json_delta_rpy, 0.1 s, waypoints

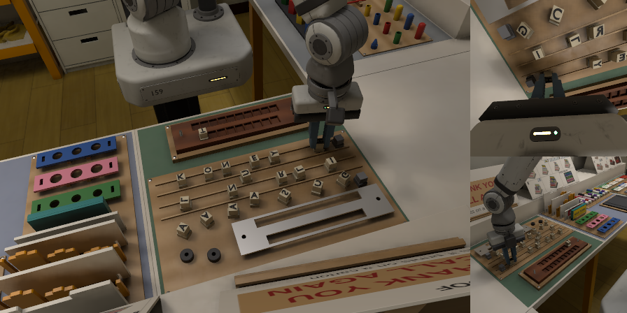R 489 242 829, -1 1 -100, -24 -97 -1, 14. Camera 922 -12 1349, -64 13 -75, 27 96 -6

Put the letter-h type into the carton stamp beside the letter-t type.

{"arm": {"position": {"x": 0.2, "y": 0.1, "z": 6.6}, "grip": 0.00}}
